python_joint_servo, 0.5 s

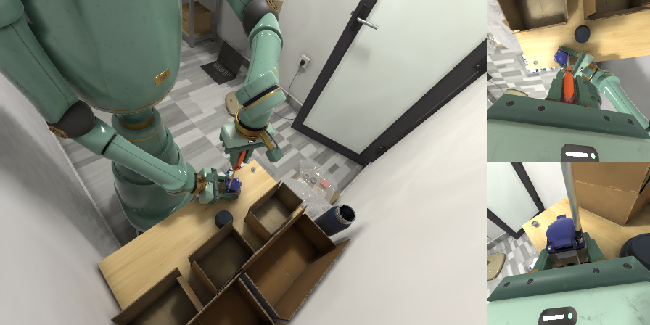R joints 0 -4 -11 64 96 -24 82, 441 -52 768, 74 53 -41, 57 -82 -1, 51. L joints 69 -6 -80 68 100 -113 66, 436 -84 996, -1 0 -100, -68 -74 0, 23. Torso joints 446. Base. Camera 504 -407 1461, -9 57 -82, 88 43 20
right.servo_j([0.003, -0.062, -0.187, 1.116, 1.684, -0.418, 1.429])
right.gripper.move(0.051)
left.servo_j([1.200, -0.104, -1.391, 1.192, 1.752, -1.972, 1.152])
left.gripper.move(0.023)
torso.move(0.446)
base.move(0.000, 0.000, 0.000)

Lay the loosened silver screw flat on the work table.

right.servo_j([-0.018, -0.051, -0.193, 1.149, 1.668, -0.412, 1.444])
right.gripper.move(0.074)
left.servo_j([1.234, -0.097, -1.382, 1.245, 1.811, -2.026, 1.098])
left.gripper.move(0.000)
